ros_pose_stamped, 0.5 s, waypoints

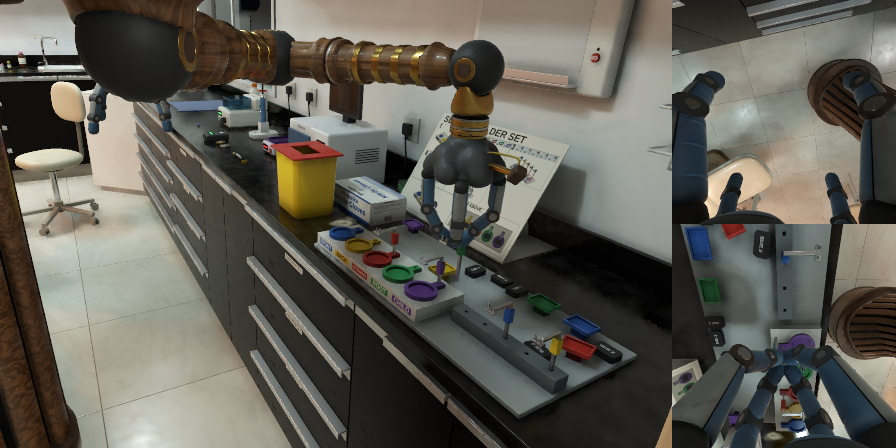R 459 -549 162, 2 -2 -100, -19 98 -2, 6, tips 0 -13 177, 12 -2 177, -1 12 177, -12 2 178. L 508 266 264, 0 0 -100, 0 -100 0, 195, tips 0 110 179, 110 0 179, 0 -110 179, -110 0 179. Base. Camera -336 -696 506, 83 40 -39, 45 -89 4
right_pose: {position: {x: 0.4592, y: -0.5491, z: 0.1619}, orientation: {x: -0.094, y: 0.996, z: -0.009, w: 0.009}}
right_gripper: {position: 0.0061}
right_thumb: {thumb_x: 0.0000, thumb_y: -0.0133, thumb_z: 0.1775}
right_index: {index_x: 0.0122, index_y: -0.0018, index_z: 0.1771}
right_middle: {middle_x: -0.0009, middle_y: 0.0124, middle_z: 0.1773}
right_ring: {ring_x: -0.0123, ring_y: 0.0015, ring_z: 0.1778}
left_pose: {position: {x: 0.5078, y: 0.2659, z: 0.2636}, orientation: {x: -1.000, y: 0.000, z: 0.001, w: 0.001}}
left_gripper: {position: 0.1954}
left_thumb: {thumb_x: 0.0000, thumb_y: 0.1098, thumb_z: 0.1788}
left_index: {index_x: 0.1098, index_y: 0.0000, index_z: 0.1788}
left_middle: {middle_x: 0.0000, middle_y: -0.1098, middle_z: 0.1788}
left_ring: {ring_x: -0.1098, ring_y: 0.0000, ring_z: 0.1788}
base: {forward: 0.0000, left: 0.0000, turn_left: 0.000}

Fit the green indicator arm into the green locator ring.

right_pose: {position: {x: 0.5099, y: -0.4664, z: 0.1675}, orientation: {x: -0.096, y: 0.995, z: 0.002, w: -0.001}}
right_gripper: {position: 0.0000}
right_thumb: {thumb_x: 0.0000, thumb_y: -0.0039, thumb_z: 0.1720}
right_index: {index_x: -0.0008, index_y: 0.0030, index_z: 0.1691}
right_middle: {middle_x: 0.0021, middle_y: -0.0016, middle_z: 0.1693}
right_ring: {ring_x: 0.0032, ring_y: -0.0040, ring_z: 0.1683}
left_pose: {position: {x: 0.5076, y: 0.2671, z: 0.2633}, orientation: {x: -1.000, y: 0.000, z: 0.001, w: 0.000}}
base: {forward: 0.0000, left: 0.0002, turn_left: 0.000}
